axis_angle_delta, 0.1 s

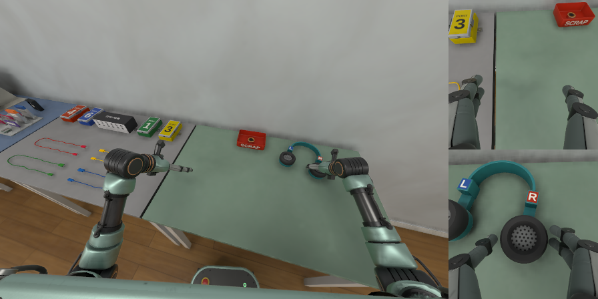R 580 -441 848, 55 -14 -82, -20 -98 4, 85, tips 0 -52 145, 12 51 147, -12 51 146. L 502 231 951, 58 -21 -78, -35 -94 0, 126, tips 0 75 145, 12 -74 147, -12 -74 147. Base. Camera 132 3 1461, 67 3 -74, 5 -100 0

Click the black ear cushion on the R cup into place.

right position: -0.1 0.2 2.9; gripper: 8.6; thumb: 0.0 0.0 0.0; index: 0.0 0.1 0.0; middle: 0.0 0.0 0.0
left position: 0.0 0.0 0.0; rotation: -0.95 -0.32 -0.05 0.1; thumb: 0.0 0.0 0.0
base: 0.0 0.0 0.0
